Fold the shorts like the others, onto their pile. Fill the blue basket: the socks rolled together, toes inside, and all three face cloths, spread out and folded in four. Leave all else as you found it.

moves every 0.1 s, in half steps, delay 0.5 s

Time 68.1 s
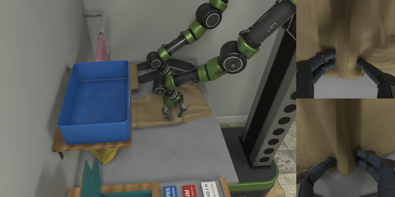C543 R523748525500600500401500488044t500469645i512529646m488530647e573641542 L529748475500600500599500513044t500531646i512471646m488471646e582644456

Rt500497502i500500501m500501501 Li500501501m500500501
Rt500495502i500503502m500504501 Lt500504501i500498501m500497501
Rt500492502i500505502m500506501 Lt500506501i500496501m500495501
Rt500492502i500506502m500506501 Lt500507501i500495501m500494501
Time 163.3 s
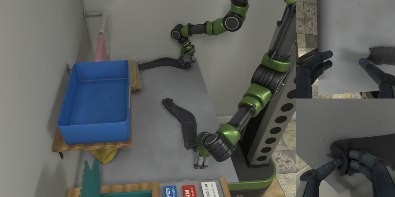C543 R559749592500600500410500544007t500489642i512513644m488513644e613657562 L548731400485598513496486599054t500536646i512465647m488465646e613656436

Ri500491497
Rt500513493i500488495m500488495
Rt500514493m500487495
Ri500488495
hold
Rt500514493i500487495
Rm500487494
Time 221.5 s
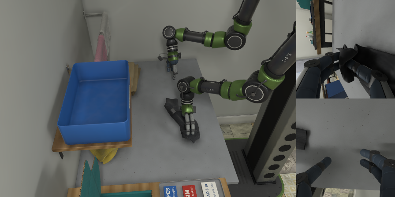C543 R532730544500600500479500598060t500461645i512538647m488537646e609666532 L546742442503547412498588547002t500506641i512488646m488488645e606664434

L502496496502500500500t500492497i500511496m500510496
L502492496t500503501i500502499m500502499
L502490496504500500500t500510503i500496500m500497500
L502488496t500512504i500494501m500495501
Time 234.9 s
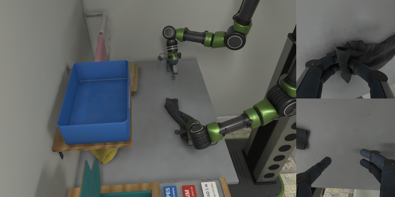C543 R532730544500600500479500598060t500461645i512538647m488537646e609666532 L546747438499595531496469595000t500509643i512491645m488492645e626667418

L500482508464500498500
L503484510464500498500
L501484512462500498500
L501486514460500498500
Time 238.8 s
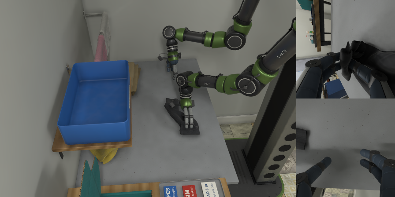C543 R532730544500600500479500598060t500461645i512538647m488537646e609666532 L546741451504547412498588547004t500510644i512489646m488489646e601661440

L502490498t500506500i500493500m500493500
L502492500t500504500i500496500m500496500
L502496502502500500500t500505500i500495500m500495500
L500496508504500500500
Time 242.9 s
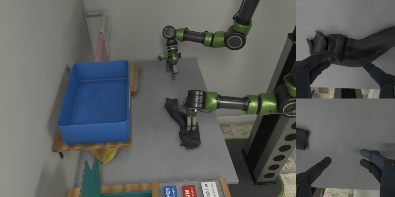C543 R532730544500600500479500598060t500461645i512538647m488537646e609666532 L546734450500600503496497600056t500537645i512463646m488463646e631667417

L503512448508500502500t500496500
L503510454t500497500i500503500m500503500
L504508464506500502500t500496500i500503500m500503500
L503504474t500491498i500508499m500507499
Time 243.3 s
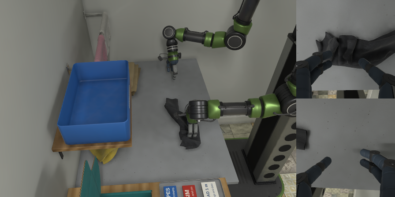C543 R532730544500600500479500598060t500461645i512538647m488537646e609666532 L546737441500600508496492600054t500536645i512465647m488465646e632667418

Lt500498500i500502500m500502500
Lt500502500
L502500498m500498501
Li500498500
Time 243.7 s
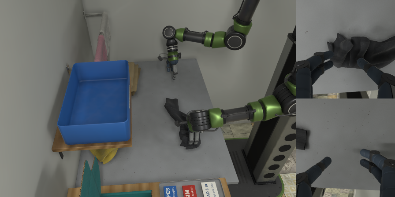C543 R532730544500600500479500598060t500461645i512538647m488537646e609666532 L546739433499599512496488599048t500532645i512468647m488468646e631667418

hold
hold
L502502500i500499500m500499500
L502506498t500501501i500499500
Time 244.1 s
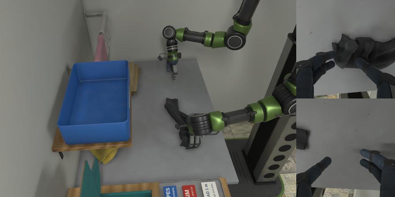C543 R532730544500600500479500598060t500461645i512538647m488537646e609666532 L546739431499599514496486599044t500531645i512470647m488470647e631667418

L500514498502500500500i500499500
L500518498t500502500i500498500m500498500
L500524498i500499500
L502526498i500498500
L502528498t500501500i500499500
L502526498t500501500i500499500m500499500
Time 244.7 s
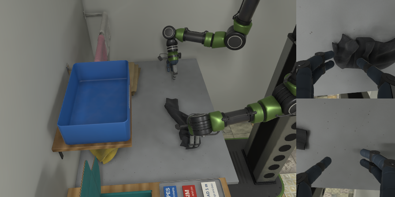C543 R532730544500600500479500598060t500461645i512538647m488537646e609666532 L547740431499599514496486599047t500532645i512469646m488469647e631667418

L500520498502500500500i500499500
L500514498
hold
L502504500
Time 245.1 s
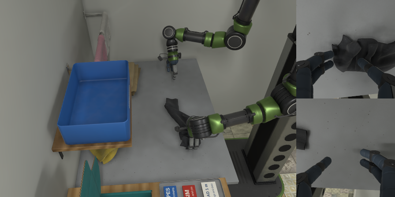C543 R532730544500600500479500598060t500461645i512538647m488537646e609666532 L546744431499599514496486599050t500534645i512467646m488467647e629667418

hold
Lm500499500
hold
hold
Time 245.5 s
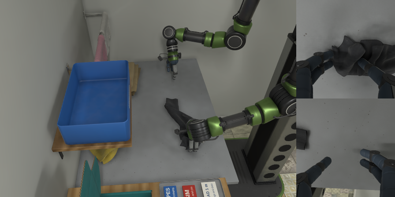C543 R532730544500600500479500598060t500461645i512538647m488537646e609666532 L546747431500599515496485599051t500535645i512466646m488467647e628667418

Lt500498500i500501500m500501500
L502500502t500494499i500504499m500505499
L502500502502500500500t500487497i500510498m500510498
Lt500486497i500512498m500512498
L500500502t500484496i500514498m500514498
L500500502502500502500t500488497i500511498m500511498
L502500504t500494499i500507499m500507499
L502500502504500502500t500499501i500503500m500503500
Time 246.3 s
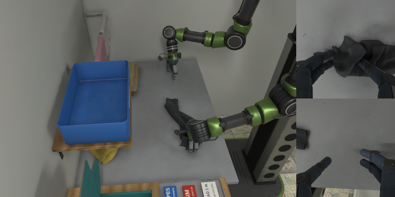C543 R532730544500600500479500598060t500461645i512538647m488537646e609666532 L546747431500599515496485599046t500531645i512468646m488469646e628667418

L502500502t500503502i500499501m500499501
L502500502504500500500t500507503i500496502m500495502
Lt500509504i500494503m500493503
L502500502504500500500t500505503m500496502
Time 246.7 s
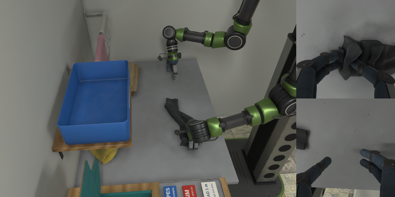C543 R532730544500600500479500598060t500461645i512538647m488537646e609666532 L546748431499599516496484599014t500514641i512483644m488483644e628667418

L500498502t500499500i500500501m500501500
L500498504504500500500t500493498i500504499m500505499
L500500504504500500500t500489496i500509497m500509497
L502500504504500500500t500489496i500509497m500509497
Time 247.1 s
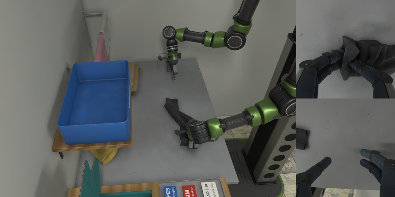C543 R532730544500600500479500598060t500461645i512538647m488537646e609666532 L546748432499598518496482598019t500518643i512482645m488482645e628667418

L502500502506500502500t500502502i500500501m500500501
Lt500502501i500499501m500499501
L502500502506500502500t500495499i500505499m500504499
L502500502506500500500t500485494i500512496m500512496
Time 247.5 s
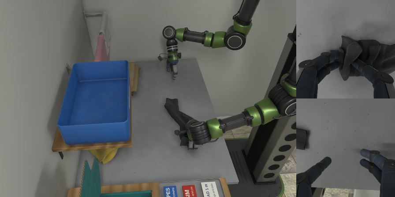C543 R532730544500600500479500598060t500461645i512538647m488537646e609666532 L546748432499598520496480598019t500517644i512481646m488482646e627667418

L502500502508500500500t500482491i500515494m500514494
L500500500508500500500t500486494i500512496m500512496
Lt500489495i500510497m500510497
L500498500t500490496i500508497m500508498
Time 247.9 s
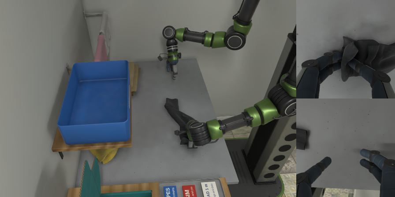C543 R532730544500600500479500598060t500461645i512538647m488537646e609666532 L546748433499597523496477597012t500514644i512485645m488486645e627667418

Lt500491496i500508497
Lt500489496i500509497m500509497
Lt500487494i500511496m500510496
Lt500485493i500513495m500512495
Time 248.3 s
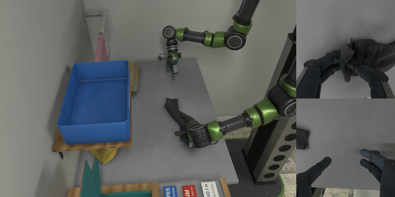C543 R532730544500600500479500598060t500461645i512538647m488537646e609666532 L546748433499596526496474596001t500508642i512490644m488490644e626667418

Lt500483491i500514494m500514494
Li500514494
hold
Lm500514494
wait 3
Li500515494
hold
Lt500482491
Li500515493
hold
Lm500515494
hold
L502498502498500500500
L502496504492500500500t500482490m500515493
L502490506486500501500
L500484508480500499500
L501480510478500499500
L501478512474500499500
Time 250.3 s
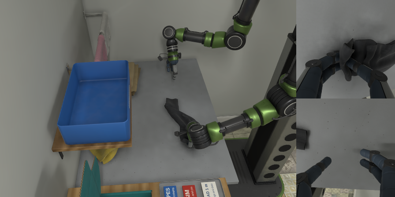C543 R532730544500600500479500598060t500461645i512538647m488537646e609666532 L546748433499596527496473596000t500508643i512491645m488491645e626667418

L501476514474500499500
L501474516472500500500
L501474518472500500500
L501476518472500500500
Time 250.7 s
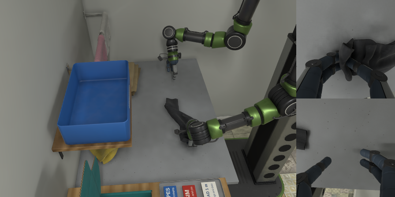C543 R532730544500600500479500598060t500461645i512538647m488537646e609666532 L546746434499598519496481598000t500508643i512491645m488491645e628667418

L501478518472498500500
L501476520470498500500
L501476522470500500500
L499476524470500500500
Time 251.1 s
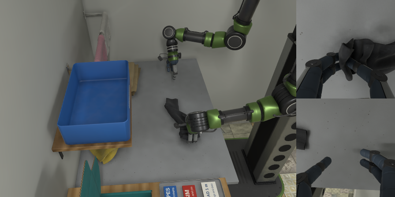C543 R532730544500600500479500598060t500461645i512538647m488537646e609666532 L546743436500600504496496600000t500508643i512491645m488491645e631667418

L499476526470500500500
L499478526470500498500
L501482526468500498500
L499486526468500498500t500483491
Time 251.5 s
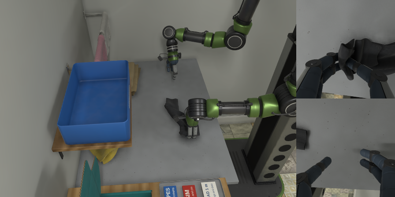C543 R532730544500600500479500598060t500461645i512538647m488537646e609666532 L546739439500599488496512599000t500508642i512491645m488491645e631667417

L501494526468500500500
L500498528470500500500
L502502528470500500500
L502506528468500498500
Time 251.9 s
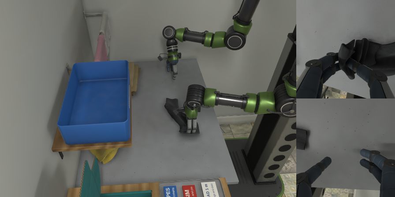C543 R532730544500600500479500598060t500461645i512538647m488537646e609666532 L546736442501596471496529596000t500507642i512491645m488492645e627667417

L502508528468500498500
L500510528468500498500
L499512526470500500500
L499514526470500500500
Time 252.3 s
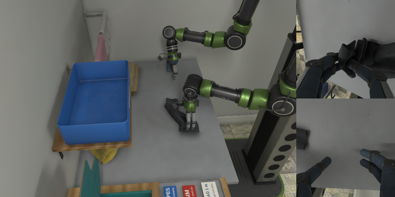C543 R532730544500600500479500598060t500461645i512538647m488537646e609666532 L546734446502589454496546589000t500507642i512490645m488492645e622667419

L501514524470500500500
L501514524470500500500
L501516522472500500500
L501518520476500499500
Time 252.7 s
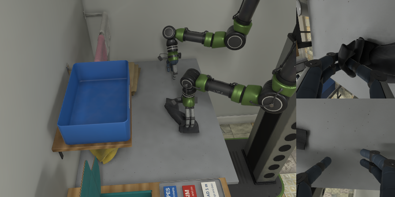C543 R532730544500600500479500598060t500461645i512538647m488537646e609666532 L545736450503579439497561579000t500506642i512490645m488492645e615666425

L501518520480500499500
L501520518482500499500
L501518516484500499500
L501516512486500499500
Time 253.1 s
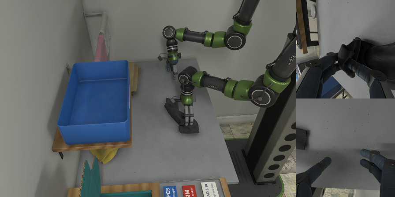C543 R532730544500600500479500598060t500461645i512538647m488537646e609666532 L545738454503567426497574567000t500506642i512490645m488492645e608664432

L500510508490500501500
L502504504494500500500
hold
hold
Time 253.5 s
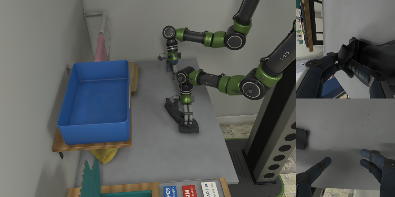C543 R532730544500600500479500598060t500461645i512538647m488537646e609666532 L545741457503558419498582558000t500506642i512490645m488492645e602661439

L502500498
hold
hold
hold
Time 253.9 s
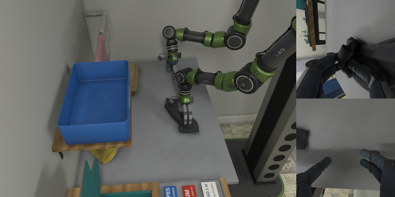C543 R532730544500600500479500598060t500461645i512538647m488537646e609666532 L545743459503553415498585553000t500506642i512490645m488492645e599660443

L502500502
L500500504
L501502510
L501502512
L501502512
L502502508t500486493i500514494m500513494
L502500504t500489495i500512495m500511495
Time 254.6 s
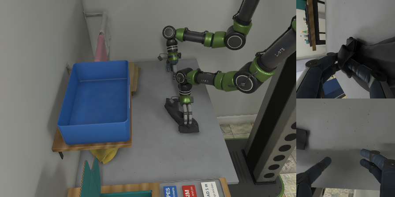C543 R532730544500600500479500598060t500461645i512538647m488537646e609666532 L545743459503553415498585553000t500506642i512490645m488492645e599660443

Lt500490496i500511495m500510496
L502496500t500494498i500508497m500506498
L502494498t500503502i500500499m500499500
L502492498t500509503i500496501m500494501
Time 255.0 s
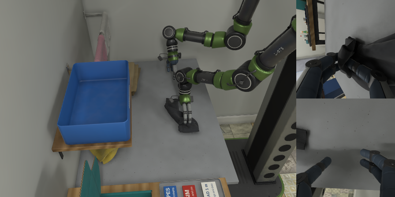C543 R532730544500600500479500598060t500461645i512538647m488537646e609666532 L545743461503553415498585553000t500506642i512490645m488492645e598659445

L502492496t500511503i500494501m500493501
L502490496t500511502i500492501m500492501
L502490496t500506501i500495500
L502490496t500504500i500496500m500496500
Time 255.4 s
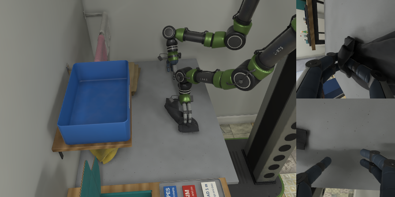C543 R532730544500600500479500598060t500461645i512538647m488537646e609666532 L545743461503553415498585553000t500506642i512490646m488491646e598659445

L502490496t500503500i500496500m500496500
Lt500504500i500496500m500496500
L502492496t500504500i500496500m500496500
Lt500504500i500496500m500496500
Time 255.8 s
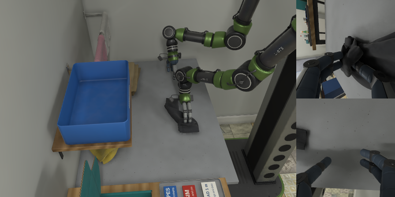C543 R532730544500600500479500598060t500461645i512538647m488537646e609666532 L545742461503553415498585553017t500518645i512484647m488484647e599659444

L502494498t500503500i500496500m500496500
L502494502
L500496508502500500500t500502500i500498500m500498500
L501496514
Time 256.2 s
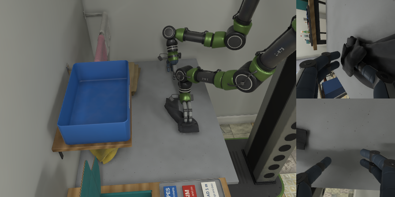C543 R532730544500600500479500598060t500461645i512538647m488537646e609666532 L545741461503553415498585553026t500522646i512479647m488479647e599660444

L501498522t500502500i500498500m500499500
L500498528504500500500m500499500
L500498532i500498500m500498500
L500498530504500502500t500501500
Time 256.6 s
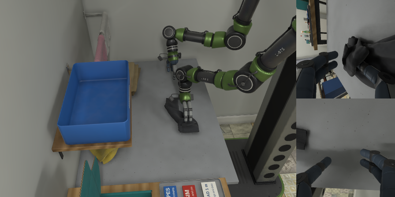C543 R532730544500600500479500598060t500461645i512538647m488537646e609666532 L545740461503553415498585553033t500526646i512475647m488475647e600660443

L500496528504500502500t500502500i500499500m500498500
L501498522506500502500i500499500
L503498516508500500500t500503500i500497500m500497500
L502496508514500501500
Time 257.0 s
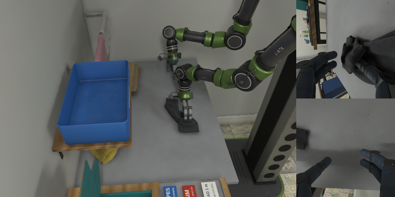C543 R532730544500600500479500598060t500461645i512538647m488537646e609666532 L545740465504554416498584554037t500528646i512474647m488474647e598658446

L502494498522500501500t500503500i500496500m500496500
L501490488530500500500t500503500i500497500
L503488482536500502500t500503500i500496500m500497500
L503486478542500502500t500504500i500496500m500496500
